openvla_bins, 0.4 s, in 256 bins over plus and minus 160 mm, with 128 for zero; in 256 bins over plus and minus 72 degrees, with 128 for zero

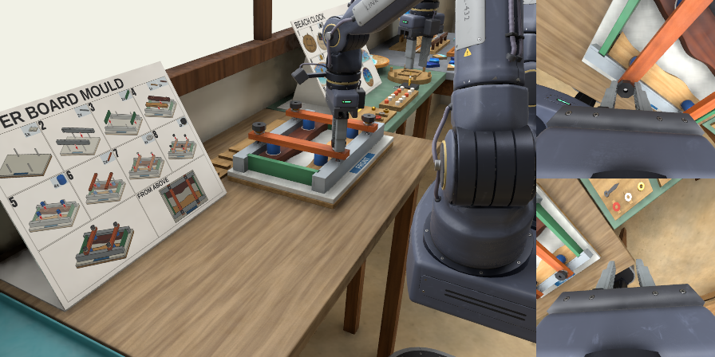R 380 -297 1307, -1 89 45, 86 -23 46, 37. L 146 -76 1065, 0 89 45, -4 -45 89, 29. Base. Camera 515, 0 -89 -45

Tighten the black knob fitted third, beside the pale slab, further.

128 128 128 128 128 128 85 128 128 128 128 195 161 0 128 128 128
